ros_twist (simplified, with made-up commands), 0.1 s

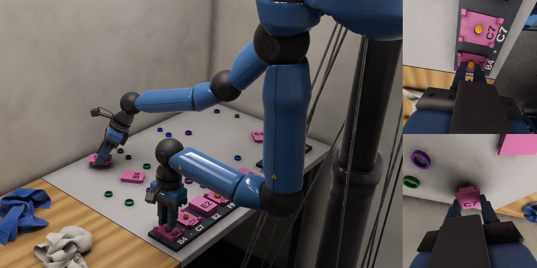R 694 -117 37, 43 19 -88, -40 92 0, 47. L 344 149 49, 0 0 -100, -94 34 0, 22. Base. Camera -97 1286 966, 27 -85 -46, -94 -33 5

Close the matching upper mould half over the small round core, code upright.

right_twist: {linear: {x: -0.155, y: 0.089, z: 0.090}, angular: {x: -0.01, y: 0.02, z: 0.96}}
right_gripper: {position: 0.043}
left_twist: {linear: {x: 0.057, y: 0.028, z: 0.040}, angular: {x: 0.00, y: 0.00, z: 0.00}}
left_gripper: {position: 0.022}
cmd_vel: {linear: {x: 0.000, y: 0.000}, angular: {z: 0.00}}
